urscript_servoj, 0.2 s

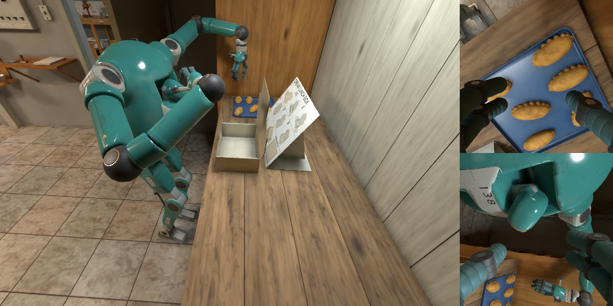R joints 52 57 -19 112 149 -90 -59, 262 -116 321, -62 73 -31, -21 22 95, 58, tips 0 -38 145, 12 37 147, -12 37 147. L joints 65 105 -57 110 105 -87 -92, 351 460 181, -1 1 -100, 42 91 0, 57, tips 0 38 145, 12 -36 146, -12 -37 147. Torso joints 488. Base. Camera 568 -795 599, -16 76 -62, 97 22 2
servoj([0.9055, 1.0016, -0.3386, 1.9557, 2.6041, -1.5645, -1.0216]) # right
rq_move(137) # right
set_thumb([0.000, -0.038, 0.145]) # right
set_index([0.012, 0.037, 0.147]) # right
set_middle([-0.012, 0.037, 0.147]) # right
servoj([1.1428, 1.8367, -0.9973, 1.9160, 1.8343, -1.5106, -1.6018]) # left
rq_move(139) # left
set_thumb([0.000, 0.038, 0.145]) # left
set_index([0.012, -0.036, 0.146]) # left
set_middle([-0.012, -0.037, 0.147]) # left
set_torso([0.488])
set_base([0.000, 0.000, 0.0000])

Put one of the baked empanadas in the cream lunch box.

servoj([0.8993, 1.0048, -0.3338, 1.9498, 2.6077, -1.5738, -1.0279]) # right
rq_move(136) # right
set_thumb([0.000, -0.038, 0.146]) # right
set_middle([-0.012, 0.038, 0.147]) # right
servoj([1.1481, 1.8295, -0.9939, 1.9193, 1.8311, -1.5190, -1.5900]) # left
set_thumb([0.000, 0.038, 0.146]) # left
set_index([0.012, -0.037, 0.146]) # left
set_middle([-0.012, -0.036, 0.147]) # left
set_base([0.005, -0.013, -0.0019])
